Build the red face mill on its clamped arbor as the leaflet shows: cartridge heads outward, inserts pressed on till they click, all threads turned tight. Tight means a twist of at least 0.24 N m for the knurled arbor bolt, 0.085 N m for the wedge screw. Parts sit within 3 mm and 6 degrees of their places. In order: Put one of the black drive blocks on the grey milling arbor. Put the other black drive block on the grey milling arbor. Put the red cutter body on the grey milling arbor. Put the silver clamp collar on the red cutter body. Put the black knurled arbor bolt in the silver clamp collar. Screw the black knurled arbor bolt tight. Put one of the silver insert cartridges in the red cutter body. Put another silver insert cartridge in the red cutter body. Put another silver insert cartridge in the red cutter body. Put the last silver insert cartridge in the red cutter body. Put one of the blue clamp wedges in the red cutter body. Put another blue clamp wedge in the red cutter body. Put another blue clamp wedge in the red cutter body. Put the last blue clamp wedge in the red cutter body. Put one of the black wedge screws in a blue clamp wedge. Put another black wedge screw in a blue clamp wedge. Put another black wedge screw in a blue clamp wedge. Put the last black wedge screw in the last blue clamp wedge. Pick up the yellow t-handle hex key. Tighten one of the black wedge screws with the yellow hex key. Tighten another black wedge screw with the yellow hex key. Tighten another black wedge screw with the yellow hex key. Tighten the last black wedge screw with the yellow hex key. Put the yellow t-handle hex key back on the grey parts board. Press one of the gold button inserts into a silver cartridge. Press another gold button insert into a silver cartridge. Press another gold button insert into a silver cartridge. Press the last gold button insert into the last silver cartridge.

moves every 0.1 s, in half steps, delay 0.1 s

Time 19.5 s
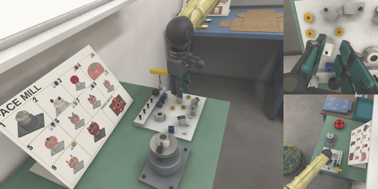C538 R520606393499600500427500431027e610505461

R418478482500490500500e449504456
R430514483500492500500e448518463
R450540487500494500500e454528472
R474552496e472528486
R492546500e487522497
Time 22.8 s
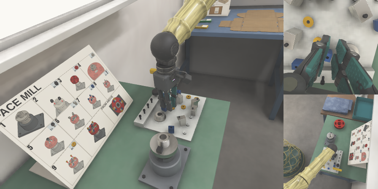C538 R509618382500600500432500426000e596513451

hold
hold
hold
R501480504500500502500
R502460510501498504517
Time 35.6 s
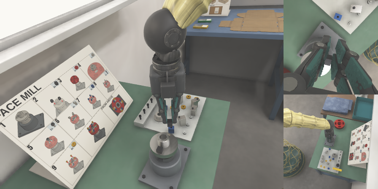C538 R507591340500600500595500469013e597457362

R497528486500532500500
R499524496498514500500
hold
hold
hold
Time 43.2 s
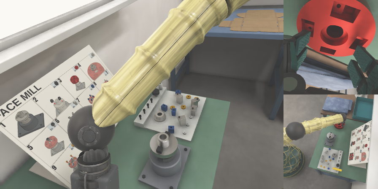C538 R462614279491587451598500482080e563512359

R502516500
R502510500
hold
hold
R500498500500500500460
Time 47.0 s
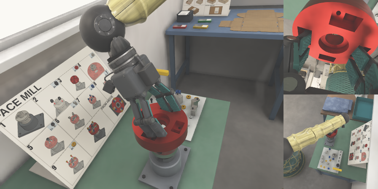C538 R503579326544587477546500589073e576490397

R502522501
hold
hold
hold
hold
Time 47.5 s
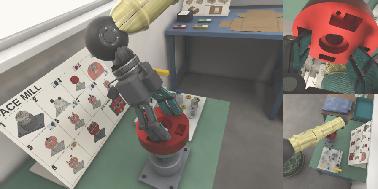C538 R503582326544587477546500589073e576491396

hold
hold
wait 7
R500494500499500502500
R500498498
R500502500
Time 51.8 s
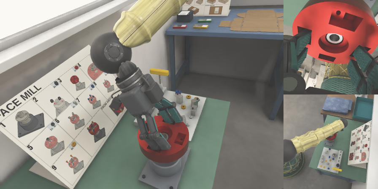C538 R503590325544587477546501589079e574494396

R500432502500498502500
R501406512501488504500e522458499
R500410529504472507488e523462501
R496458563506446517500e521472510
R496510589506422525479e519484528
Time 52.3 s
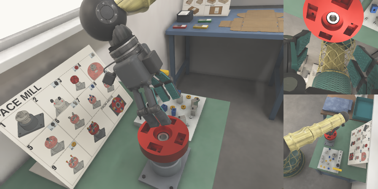C538 R503572335539592492517502599062e580484397

R495540602502412528500e520494551
R495552604499408529491e526498570
R495558602494408528500e531510589
R494558600490410527489e537520606
R496562597485412524500e542534618
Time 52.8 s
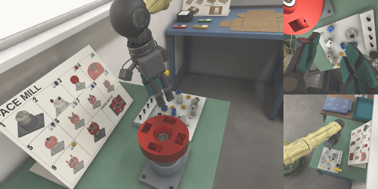C538 R501587363511599508436501577038e587486418

R496568589482418521500e540552618
R497582566485438514500e523564591
R499594541490462509500e505562556
R500584516495482505500e494546526
R501562504e490532509
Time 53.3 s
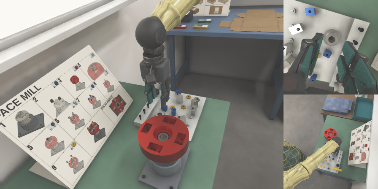C538 R500608375500600499410500544038e591501439

R502532500
hold
hold
hold
hold
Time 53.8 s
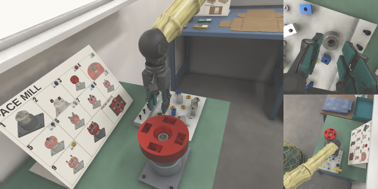C538 R500611376500600500411500545038e590503439

hold
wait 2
R498522499
R495542497
R497546497
R500534498
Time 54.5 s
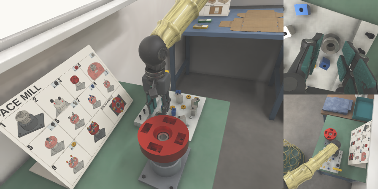C538 R500619375500600500411500545038e588506438

R500518500
hold
R500500500
R502498500500500500462
hold
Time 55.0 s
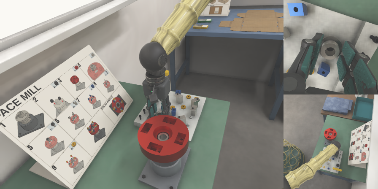C538 R500620375500600500411500545038e587507437

hold
hold
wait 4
R498500499
hold
hold
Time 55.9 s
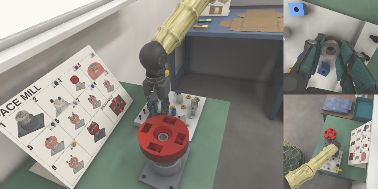C538 R500620375500600500411500545031e587507437

hold
R500474500e505494505
R500444500e514478507
R502414500e521462503
R501394498e527452502
R501388494e526452498
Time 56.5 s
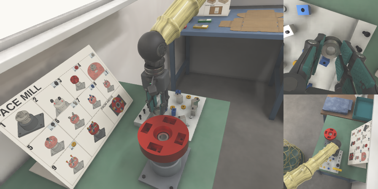C538 R500607375499600499411500545031e592500439

R499390488e521452491
R499406459e507458476
R500426428e492464459
R500456403e477474444
R501476391e469480435
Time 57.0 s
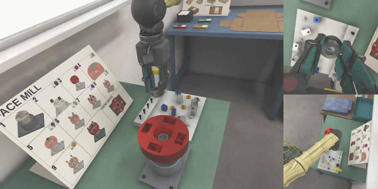C538 R500582364500600500411500545031e593489430

R502490387e465486430
R501492387e465490430
R501490391e467492430
R501494399e471496435
R502512428
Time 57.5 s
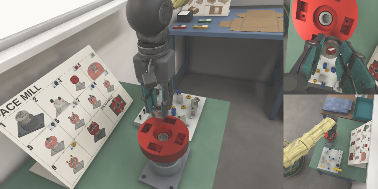C538 R500579331500600500411500545031e584486411

R502528463
R501522487
R500506500
hold
hold
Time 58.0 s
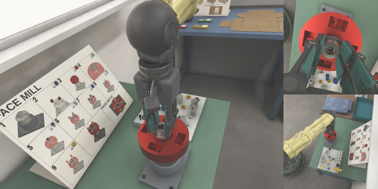C538 R501583326500600499411500545031e581487408

hold
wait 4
R500500500
R502502500
R502504500
R500506502
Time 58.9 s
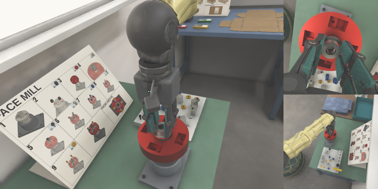C538 R501584326500600500411500545031e581487408

R500508500
R500508500
R502508500
R502506500
R500506500
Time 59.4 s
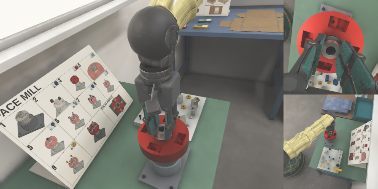C538 R501586327500600500411500545031e581488408

R500508498
R500508498
R502506500
R502504500
R500502500
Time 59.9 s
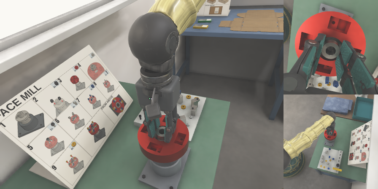C538 R501588327500600500411500545031e580489408

hold
hold
R500502500500500500510
R500502500500500500508
hold
hold
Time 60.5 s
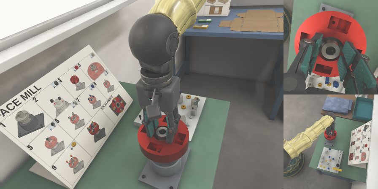C538 R501588327500600500411500545039e580489407

hold
hold
R500468502e508492506
R501440512e517480512
R501454549e525484535
R500490586e526500558
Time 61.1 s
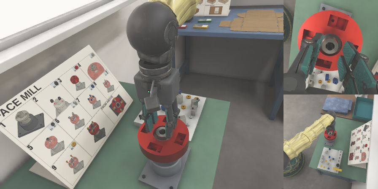C538 R501580331500600500411500545039e584486411

R496516608e526512570
R495526610e526518568
R498526607e526520566
R500524605e527520564
R498524607e528518559
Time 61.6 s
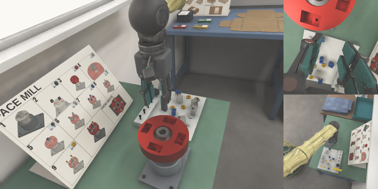C538 R500585357500600499411500545039e591491430

R496526608e527522555
R496526608e527524555
R498524605e526524551
R498526607e528524549
R497528603e525526546
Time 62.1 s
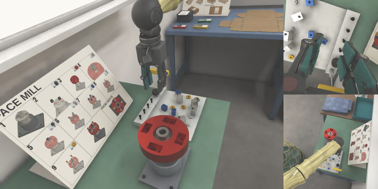C538 R498593390500600499411500545039e599497446

R498544589e517532539
R499562566e504536528
R499566533e495532513
R500552508e490522502
R501528498e494512499
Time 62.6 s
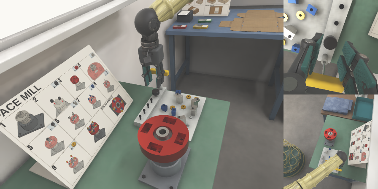C538 R498608405500600499411500545039e600506452

hold
R500498500
R500500500500500500503
hold
hold
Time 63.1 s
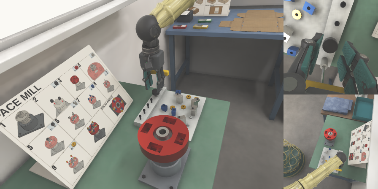C538 R498609405500600499411500545042e600506452

hold
hold
hold
R500516500
R502532500
R500534498
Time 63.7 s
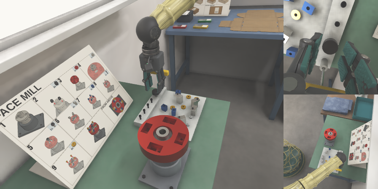C538 R498612405500600500411500545042e599508452

R500526498
R502512500
R502502500
hold
R500500498500500500460
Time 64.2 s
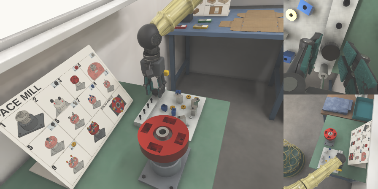C538 R498616405500600499411500545042e598509452

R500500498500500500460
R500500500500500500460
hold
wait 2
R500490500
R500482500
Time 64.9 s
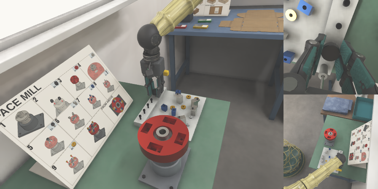C538 R498616405500600499411500545030e598509452

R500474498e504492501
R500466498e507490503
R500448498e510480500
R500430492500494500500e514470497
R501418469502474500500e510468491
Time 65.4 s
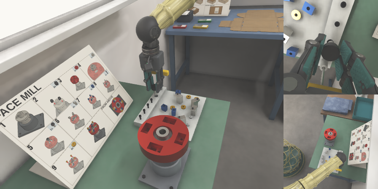C538 R498604404500600499410500543030e601504452

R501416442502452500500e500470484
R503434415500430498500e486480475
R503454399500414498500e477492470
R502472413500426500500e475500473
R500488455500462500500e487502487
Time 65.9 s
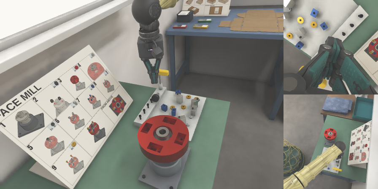C538 R499588383500600500402500482000e598499446

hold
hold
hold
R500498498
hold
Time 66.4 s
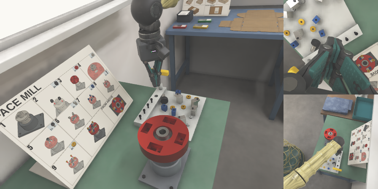C538 R499588382500600500402500479000e597500445

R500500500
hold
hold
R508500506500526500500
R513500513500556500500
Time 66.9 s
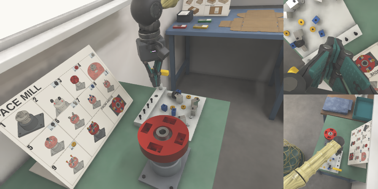C538 R499588382500600500402500481000e598499445

R519500520500574500500e519476504
R521500520500584500508e522476505
R522500524500588500500e521472503
R521500522500588500510e520468499
R521500522500590500500e520468497
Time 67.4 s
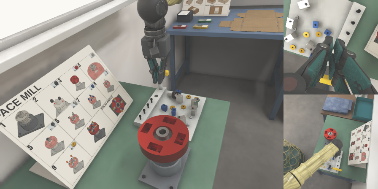C538 R504588388500600500415500553009e604491446

R520500522500590500500e521466495
R521500522500588500500e521466493
R521498522500588500505e521464491
R521500522500590500500e520464487
R520500524500590498500e517464484
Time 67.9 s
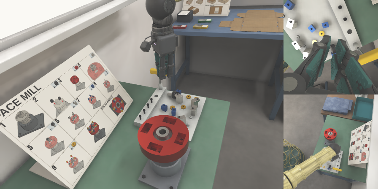C538 R510588395499600500493500600015e610482444

R520500524500590498500e516464482
R521500522500588500505e518462479
R523500521500588500500e517462477
R521498522500588500500e515460474
R520500522502590500500e514460470
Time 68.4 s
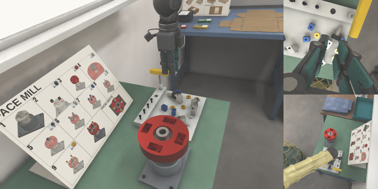C538 R516589402500600499570501571020e614471438

R521500522502590500506e511462467
R521498522500590500500
R521498522500588500500
R521500522500588500500e507464457
R520504522500588500500e505468458
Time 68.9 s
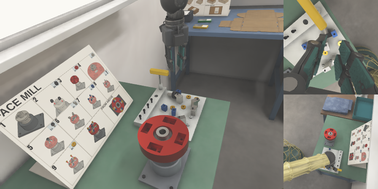C538 R522589408500600500600500494026e618460428

R517520521500578500500e494480458
R514542517500562500500e480494466
R508572508500536500500e462516480
R503588503e451534493
R500580500e456536498
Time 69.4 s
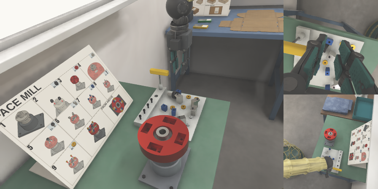C538 R525603412500600500586500449026e611461421

R502558500e469528499
R501528498e484514500
Re494504499
hold
hold
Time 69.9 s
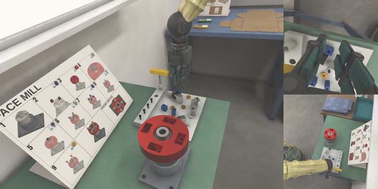C538 R525611412500600500586500450026e606465421

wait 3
R502506500500506498500
R504516499501512498500
R504526499502514500500
R502530500500512500500
R502528501
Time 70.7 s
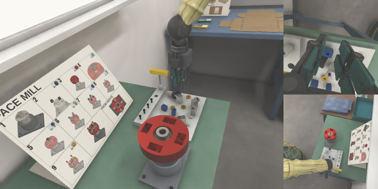C538 R525616411501600500582500443026e603467418

R500522502
Re497508503
R501502498
hold
hold
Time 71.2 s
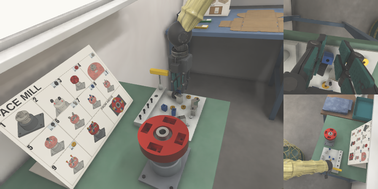C538 R526619412501600500581500442026e602468419

R500500498500500500474
hold
hold
hold
hold
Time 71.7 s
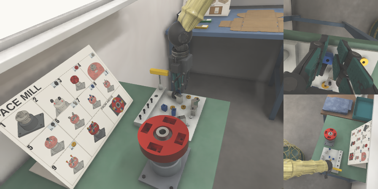C538 R526619411501600500581500442019e601468418

hold
R500472500
R500442500e531470503
R500414498e546458504
R499402494e551454498
R487408478500496500500e539462489
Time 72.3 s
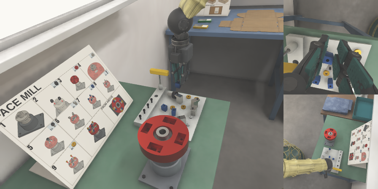C538 R525603411500600500581500442019e610460418

R471430455500492500500e513478478
R458478432500488498500e474502467
R448522418500486498500e445524459
R445548414500484500500e432538456
R445550414500484502500e434542456
